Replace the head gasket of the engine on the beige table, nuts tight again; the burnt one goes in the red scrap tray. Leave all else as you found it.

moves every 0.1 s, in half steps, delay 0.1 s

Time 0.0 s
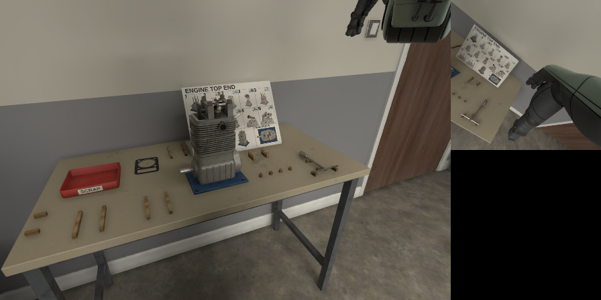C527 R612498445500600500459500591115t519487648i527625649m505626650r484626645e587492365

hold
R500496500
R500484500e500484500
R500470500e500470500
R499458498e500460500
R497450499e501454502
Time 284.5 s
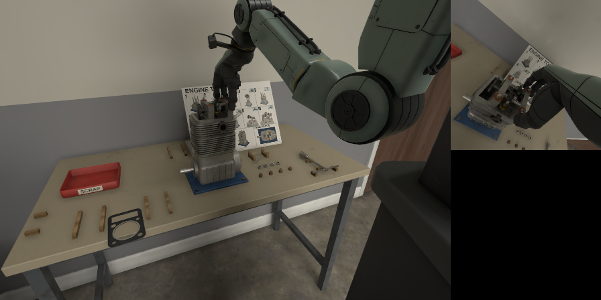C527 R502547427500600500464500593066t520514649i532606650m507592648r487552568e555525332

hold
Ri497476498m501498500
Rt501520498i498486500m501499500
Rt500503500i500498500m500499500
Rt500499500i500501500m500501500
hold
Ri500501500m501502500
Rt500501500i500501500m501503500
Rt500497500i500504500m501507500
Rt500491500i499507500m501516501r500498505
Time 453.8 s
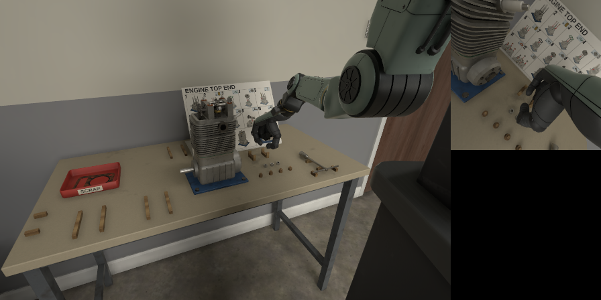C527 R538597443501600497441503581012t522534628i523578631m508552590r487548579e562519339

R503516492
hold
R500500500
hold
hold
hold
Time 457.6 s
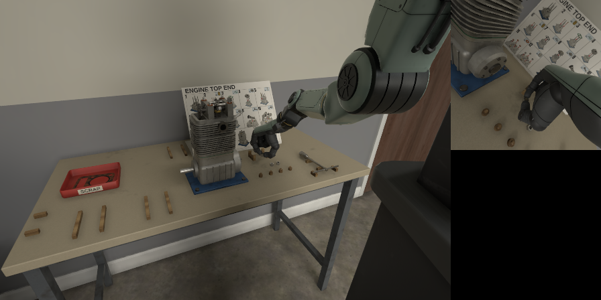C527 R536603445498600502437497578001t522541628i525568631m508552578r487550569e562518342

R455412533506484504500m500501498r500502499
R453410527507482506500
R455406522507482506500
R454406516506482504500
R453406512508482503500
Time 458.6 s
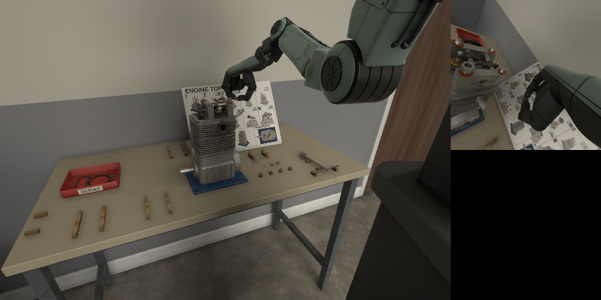C527 R510550453491598516415484550001t522541628i525568631m508554575r487552568e558516350

R445444465498470496500
R435474452492462491500
R427496442488454488500
R425510433485450487500
R434510435485454487500
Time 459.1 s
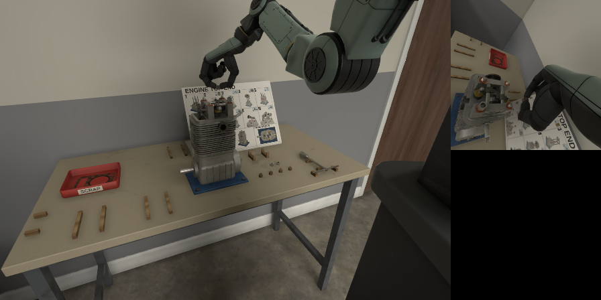C527 R493541440494599509402493517001t522541628i525568631m508554575r487552568e552513356

R452506445487462490500
R471502464491476495500
R489500485495490498500
hold
hold
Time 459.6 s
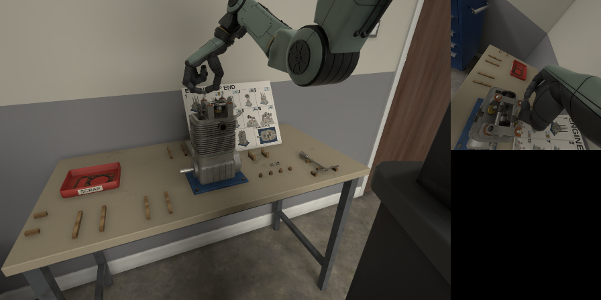C527 R484542430501600501400501493001t522541628i525568631m508554575r487552568e545510361

Rt502504499
R500504500
R500508500
R500510500
R500512500
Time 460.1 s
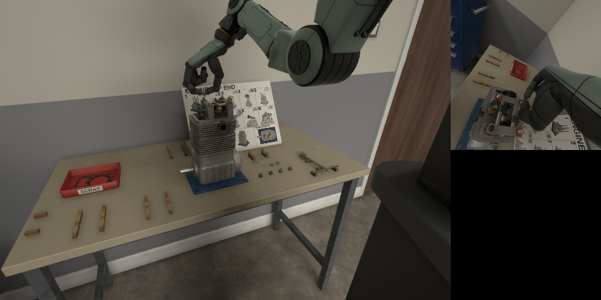C527 R484543430500600500400500494001t523541629i525568631m508554575r487552568e545510361

R500510500
R498506501
R499504498
R501504497
R502504499
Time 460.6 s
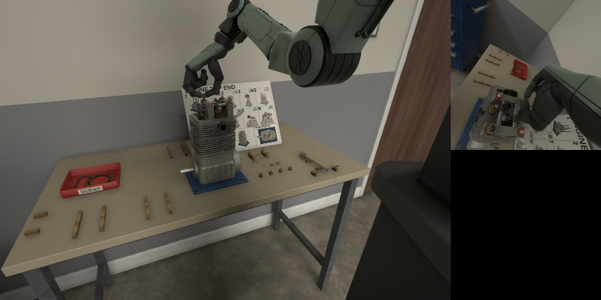C527 R484545430500600500400500494001t523541629i525568631m508554575r487552568e545510360

R503504501
R502506504
R501506502
R500504500
R500504500
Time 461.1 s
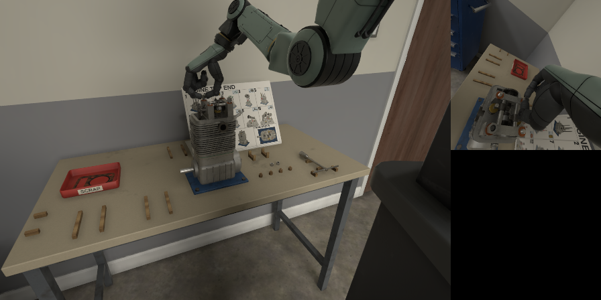C527 R484546430500600500400500494001t524541629i525569631m508554575r487552568e545510360

hold
hold
R500504500500520500500
R503504501500544500500
R504504500500560500500
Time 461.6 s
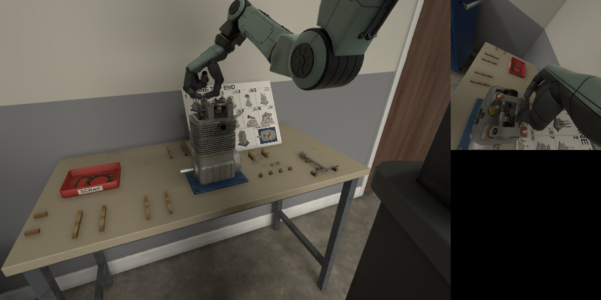C527 R484546430500600500400500505001t524541629i525568630m508554575r487552568e546511358

R504504498500572500500
R504504500502574499500
R504504500502570499500
R504504498503568501500
R504504498503566501500
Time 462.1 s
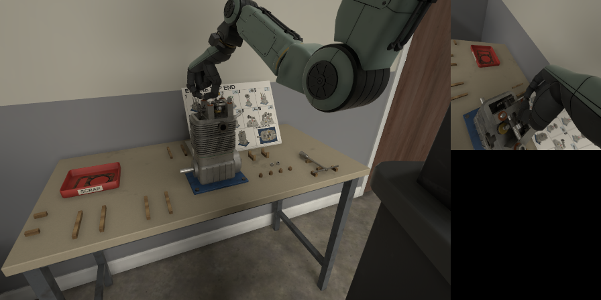C527 R485546430500600500424501565001t523541629i525568630m508554575r487552568e549516344

R504504498500566500500
R504504498500566500500
R504504498502566499500
R503502497501566497500
R503504497499568498500
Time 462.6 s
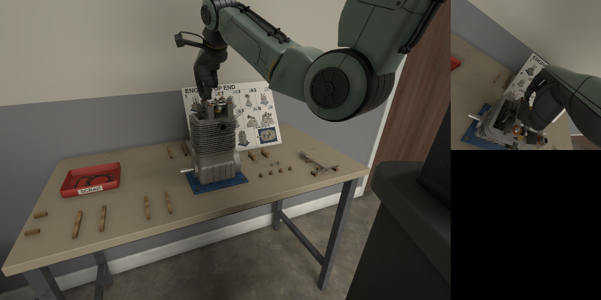C527 R485546429500600500471500596001t524541629i525568630m508554575r487552568e548518337

R503504497500572500500
R503502497500574500500
R503502497499570498500
R501502497499542498500
hold
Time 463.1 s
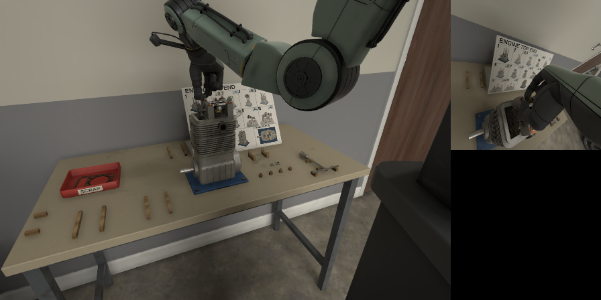C527 R485546429499600500541500591001t524541629i525568630m508554575r487552568e538515342

hold
hold
R500500500500500500500
hold
hold
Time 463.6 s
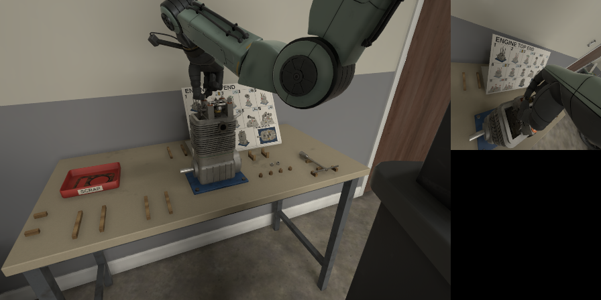C527 R485546429500600500543500590001t524541629i525568631m508554575r487552568e536514343

R502500499t499503498i500495498
hold
R500500500
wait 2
Ri501496498
Rt500502499i500498499
Rt500499500i500501500
hold
Rt500499500
Rt500499500i500501500
Rt500498500i500502500
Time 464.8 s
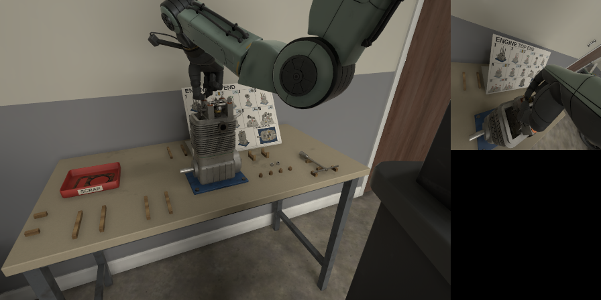C527 R485546429500600500543500590004t523539628i524570631m508554575r487552568e536514343

Rt500495500i499507500m500499502r500499502
Rt500494500i499509499m500499507r500498506
Rt499497500i499506500m500499510r500499506
Rm500499509r500499507
R500494500m500500507r500499506
R502486499r500498505
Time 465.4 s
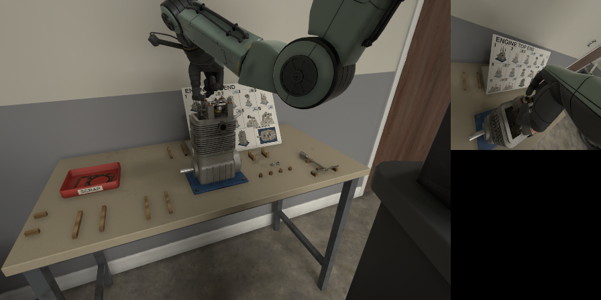C527 R485546429500600500543500590012t522534628i523578631m508552585r487550574e536514343

R507480506497492499500
R516474517491484500500
R531472532487468499500m500500501
R549476546485452500500
R560476552487444501500
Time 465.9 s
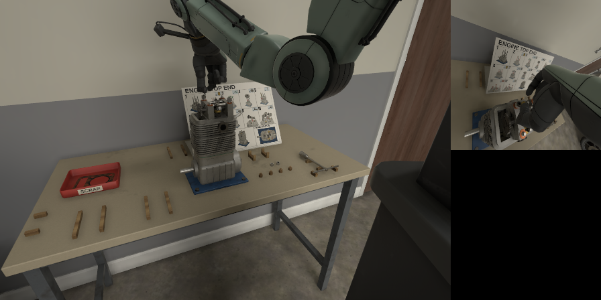C527 R488541431500600496534504594012t522534628i523578631m508552589r487548579e537514346

R564470553494442501500
R566474552501444502500
R567490547504448500500
R561516541506454499500
R553552531502464499500
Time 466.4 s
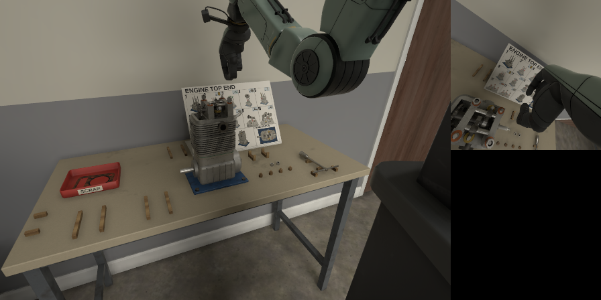C527 R507535446505599491477510597012t522534628i523578631m508552590r487548579e547513354

R548582520500472500500
R545594513500476500500
R544600505499480503500
R544600500502482504500
R548600494502486504500
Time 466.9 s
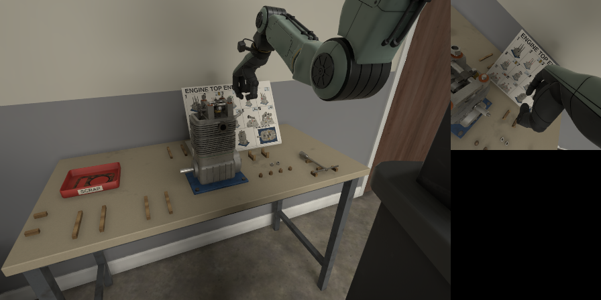C527 R519553452507599493452510587012t522534628i523578631m508552590r487548579e555515352

R551600491502488505500
R551598487504490505500
R550598480504494505500
R551594476504496505500
R553592472506498504500
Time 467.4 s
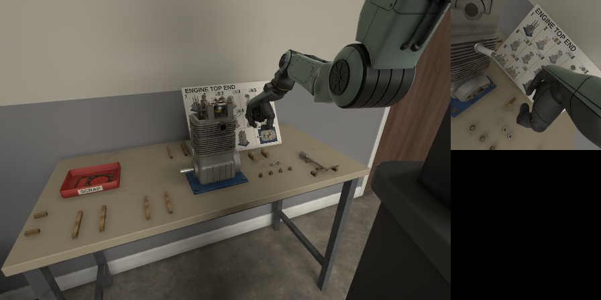C527 R534583450503600495440506580012t522534628i523578631m508552590r487548579e561517346

R549584472506500504500
R539566474505502502500
R526542480
R511518491
R502502499502500499500
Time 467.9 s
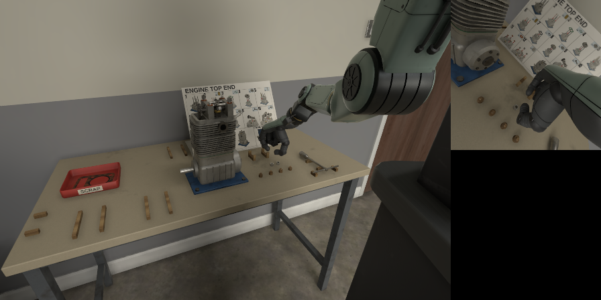C527 R546603444500600499440500580012t522534628i523578631m508552590r487548579e564518341

R500500500
hold
hold
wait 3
R500512500
R500526500500502500500
